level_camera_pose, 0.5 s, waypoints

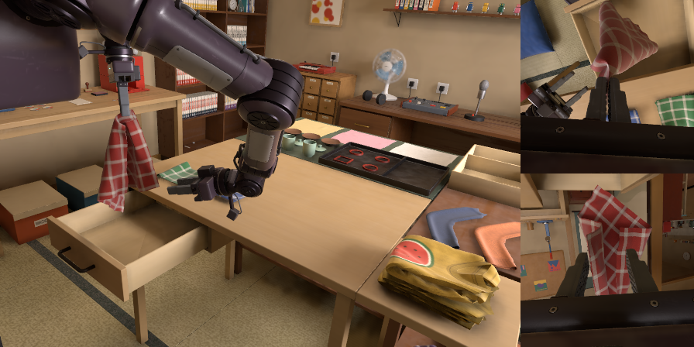R -191 433 898, -92 27 28, -29 1 -96, 43. L -331 255 950, 9 98 -19, -45 21 87, 3. Base. Camera 1332, 2 39 92, 100 -6 0
R452608474408527528471501404043 L417564488509598481455521587003 B500500500

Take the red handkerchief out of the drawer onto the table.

R452605478408537513486500401043 L417564488503598479487521597000
